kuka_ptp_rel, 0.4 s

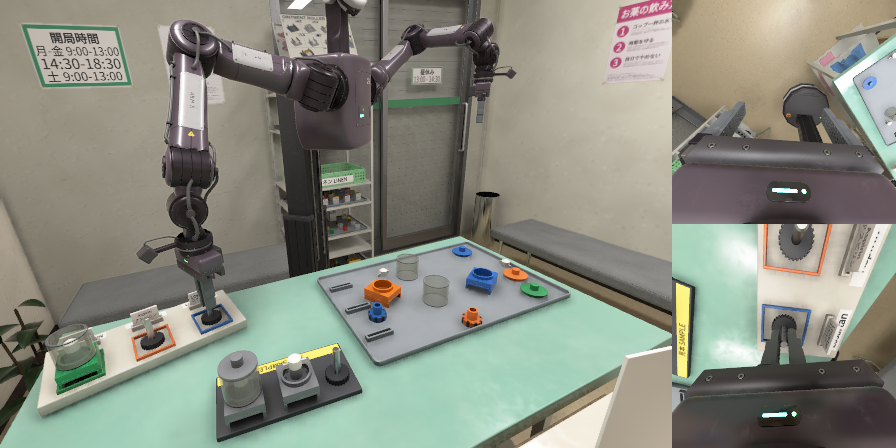R joints 63 134 -123 96 -36 13 -17, -25 -626 71, 0 0 -100, -94 33 0, 11. L joints 144 42 -137 99 -80 36 134, 483 284 376, 0 0 -100, 0 -100 0, 110. Torso joints 845. Base. Camera 465 -1060 452, -37 86 -35, 93 38 -5

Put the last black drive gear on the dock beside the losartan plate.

R: PTP_REL {A1 -0.04, A2 0.00, A3 0.01, A4 0.19, A5 0.13, A6 -0.52, A7 0.12}
R: GRIP(63.2)
